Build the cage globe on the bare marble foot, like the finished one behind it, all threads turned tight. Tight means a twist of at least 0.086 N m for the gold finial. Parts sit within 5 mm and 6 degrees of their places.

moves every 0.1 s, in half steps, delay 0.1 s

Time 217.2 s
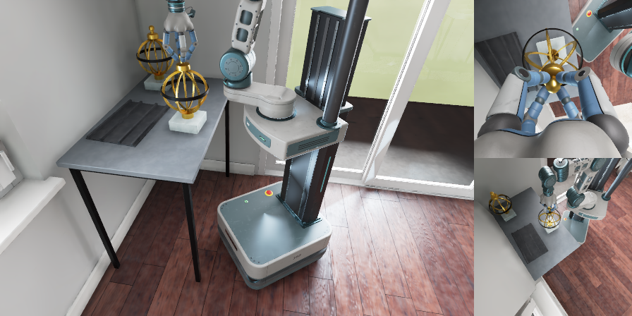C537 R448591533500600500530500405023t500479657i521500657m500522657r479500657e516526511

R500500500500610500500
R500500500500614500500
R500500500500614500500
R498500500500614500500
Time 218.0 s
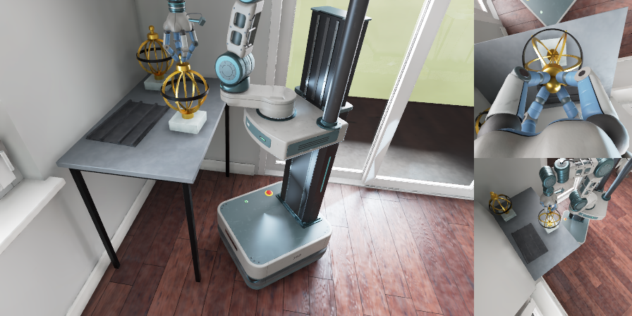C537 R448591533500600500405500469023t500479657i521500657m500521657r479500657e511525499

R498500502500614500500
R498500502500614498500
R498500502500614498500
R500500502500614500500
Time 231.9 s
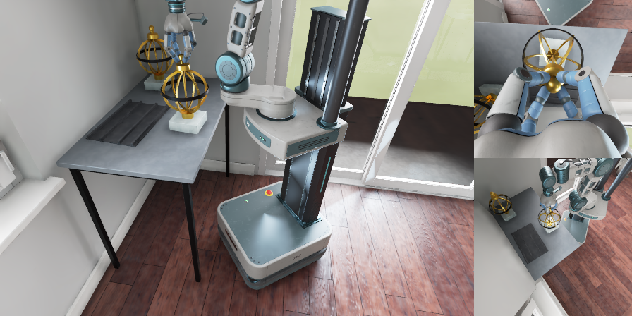C537 R448592534500600500416500446023t500479658i522500658m500522658r479500657e512526501

R500500500500610500500t500507497i489500496r509500496
R500498500500610500500t500508497i488500495m500487495
R500498500500608500500m500487494r510500495
R500500500500608500500
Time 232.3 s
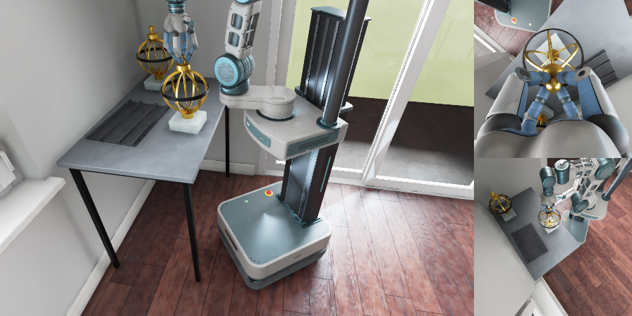C537 R448592533500600500403500523023t500479658i522500658m500521658r480500657e509525496

R498500500500610500500
R498498500500610500500
R498498500500610500500
R498500500500608500500
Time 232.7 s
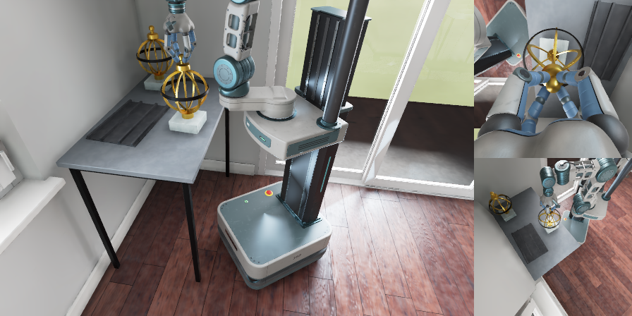C537 R448592533500600499449500586023t500479658i522500658m500521658r479500657e507525492

R498500500500608500500
R498498500500610500500
R498498502500610500500
R498500502500608500500
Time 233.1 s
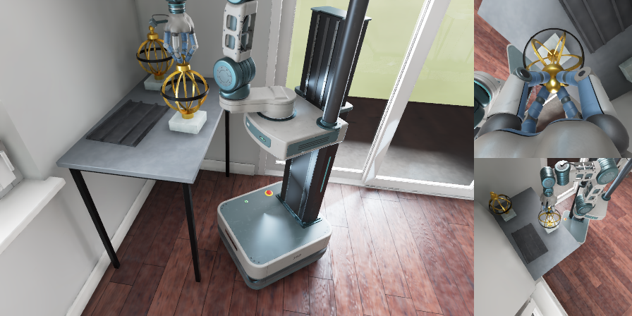C537 R448592533500600499526501596023t500479658i522500658m500521658r479500657e504524489

R498500502502608500500
R500498502502610500500
R500498502500604500500
R500500502500566500500
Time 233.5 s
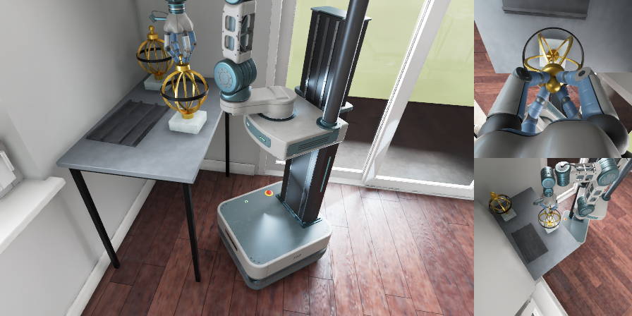C537 R448592533500600500587500549023t500479658i522500658m500521658r479500657e503524487

R500500502500524500500
hold
hold
R500498500500522500500t500510495i487500494m500486493r513500494
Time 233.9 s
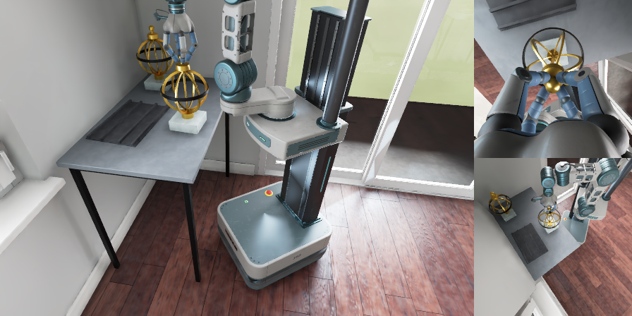C537 R448592533500600500595500531023t500479658i521500658m500521658r479500657e502524486

R500498500500540500500t500513493i483500491m500481490r518500491
R500500502500530500500i482500491
R500498502500512500500t500513494m500480490
hold
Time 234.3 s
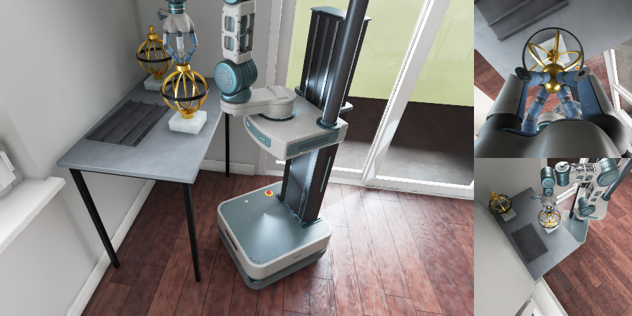C537 R448592533500600500599500513022t500480657i521500657m500521658r479500657e502524486

hold
Rt500510496i487500494m500485493r514500494
Rt500503499i495500498m500495498r505500498
Rt500499500i501500500m500501500r499500500
Rt500497500i503500500m500503500r497500500
R500500500t500495500i505500500m500505500r495500500
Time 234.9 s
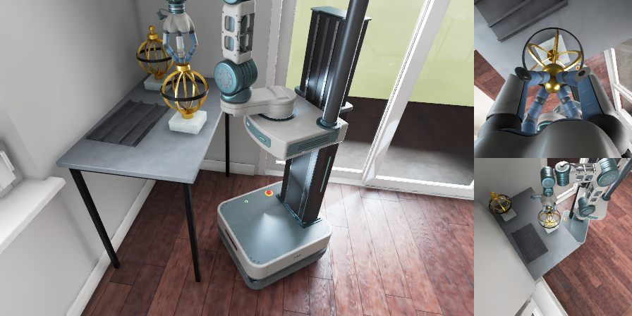C537 R448592533500600500599500512025t500478658i522500658m500522658r477500658e502524486

Rt500488499i512500499m500513499r488500499
Rt500490500i510500500m500510500
Rt500494500r493500500
Rm500502500r498500500
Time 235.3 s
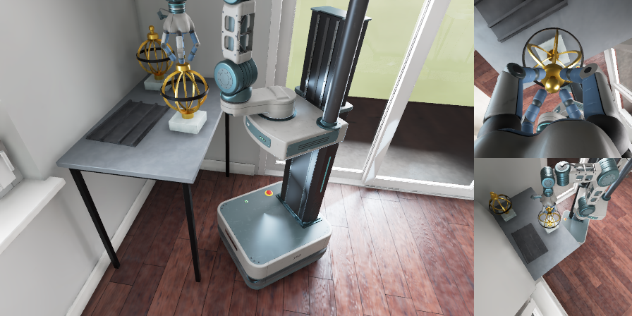C537 R448592533500600500599500512046t500467657i532500657m500532658r467500657e502524486

hold
Rr501500500
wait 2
R500488500
R500474500
R500458500
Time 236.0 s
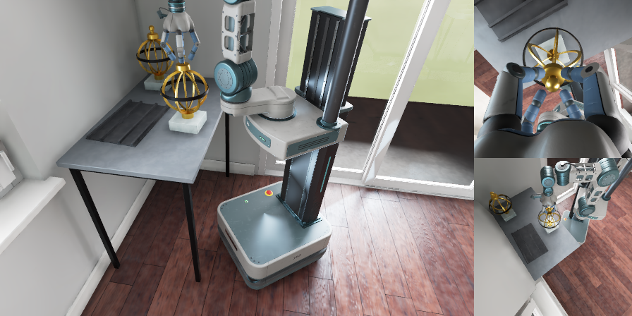C537 R448590533500600500599500512047t500467658i533500657m500533658r467500657e502524486

R508448499
R543446491
R582450481
R595458473
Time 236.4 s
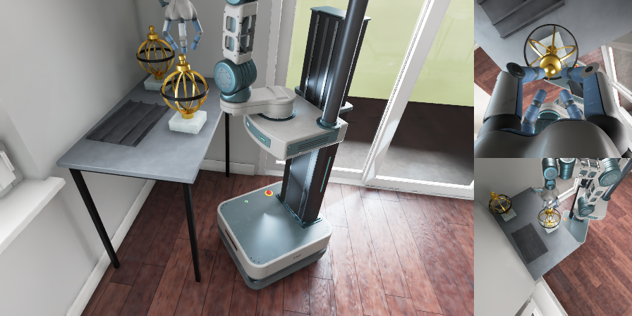C537 R454580532500600500599500512047t500467658i533500657m500533658r467500657e504524484

R584468468
R562480470
R540486471
R519492481
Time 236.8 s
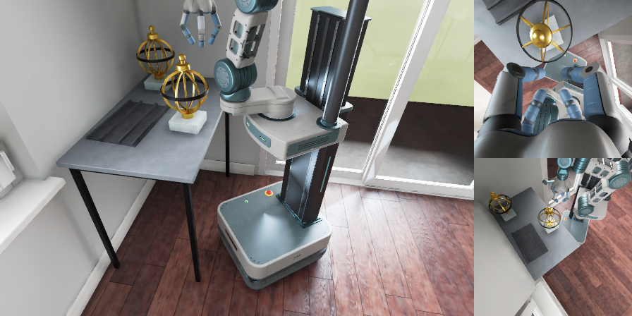C537 R469573526499600500599501512047t500467658i533500657m500533658r467500657e513527473

R507498493
hold
hold
hold
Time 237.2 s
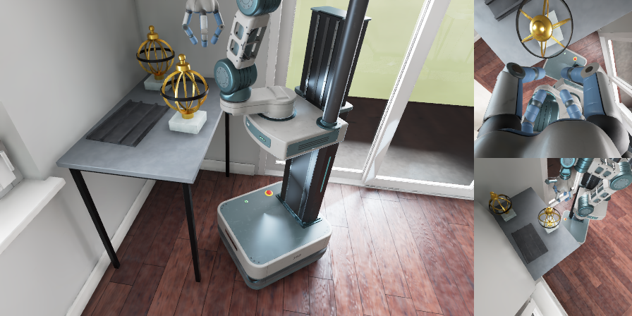C537 R471573524500600500599500512047t500467658i533500657m500533658r467500657e515528470

hold
hold
hold
hold
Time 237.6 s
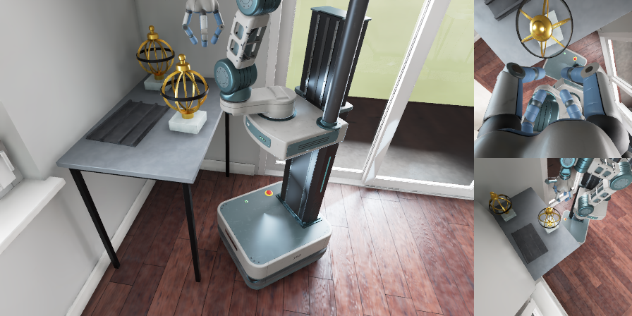C537 R471573525500600500599500512047t500467658i533500657m500533658r467500657e514528471

hold
hold
hold
hold
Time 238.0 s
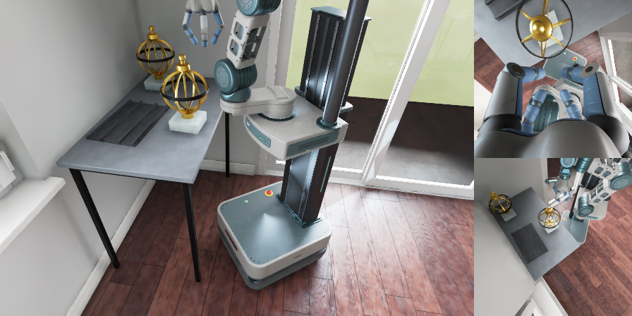C537 R471573525500600500599500512047t500467658i533500657m500533658r467500657e514528471

done
